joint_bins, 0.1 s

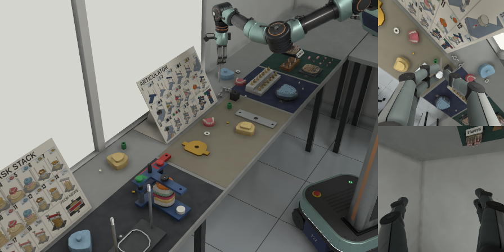R joints -30 9 138 0 -32 -89, 473 -244 1135, 97 4 -25, -7 99 -12, 126, tips 0 -75 146, 12 74 147, -12 74 147. L joints 9 64 77 63 -93 153, 429 614 1054, 1 0 -100, 96 -27 1, 5, tips 0 12 145, 12 -11 146, -12 -10 146. Torso joints 867. Base. Camera -1180 1486 2019, 74 -33 -59, -41 -91 0

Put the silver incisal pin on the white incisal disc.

128 128 128 128 128 128 255 128 128 128 128 128 128 128 128 128 136 130 112 126 127 122 0 128 128 128 128 128 128 128 128 128 128 128 128 128
